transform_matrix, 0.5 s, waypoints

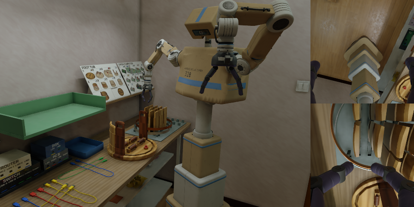R 27 -664 273, 5 2 -100, -45 89 0, 26, tips 0 -21 146, 0 21 146. L 336 399 561, 0 0 -100, 77 -64 0, 126, tips 0 75 146, 0 -74 147. Base. Camera 1030 982 716, -54 -81 -24, -84 55 2
right matrix: -0.892 -0.449 0.047 0.027 -0.448 0.894 0.022 -0.664 -0.052 -0.001 -0.999 0.273; gripper: 0.026; thumb: 0.000 -0.021 0.146; index: 0.000 0.021 0.146
left matrix: 0.643 0.766 0.001 0.336 0.766 -0.643 -0.002 0.399 -0.001 0.001 -1.000 0.561; gripper: 0.126; thumb: 0.000 0.075 0.146; index: 0.000 -0.074 0.147
base: 0.000 0.000 0.000

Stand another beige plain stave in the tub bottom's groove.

right matrix: -0.886 -0.464 0.002 0.015 -0.464 0.886 -0.002 -0.687 -0.001 -0.002 -1.000 0.228
left matrix: 0.643 0.766 0.001 0.335 0.766 -0.643 -0.001 0.400 0.000 0.002 -1.000 0.561
